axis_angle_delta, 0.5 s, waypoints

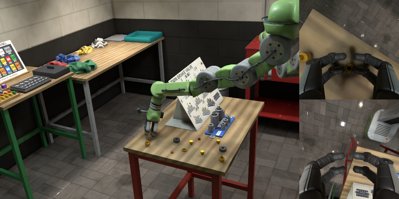R 266 -491 127, 0 0 -100, -29 96 0, 16, tips 19 -16 131, 18 16 131, -18 16 131, -18 -17 131. L 706 139 8, 25 15 -96, 52 -85 0, 14, tips 18 16 130, 18 -14 130, -18 -18 131, -18 18 130. Base. Camera -116 1402 882, 49 -77 -41, -86 -50 -9

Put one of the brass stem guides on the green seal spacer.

right position: 0.0 0.0 0.0; thumb: 0.0 0.0 0.0; index: 0.0 0.0 0.0; middle: 0.0 0.1 0.0; ring: 0.0 0.0 0.0
left position: 0.0 0.0 -0.1; gripper: 0.7; thumb: 0.0 -0.2 -0.2; index: 0.0 0.4 -0.2; middle: 0.0 0.6 -0.2; ring: 0.0 -0.7 -0.2
base: 0.0 0.0 0.0
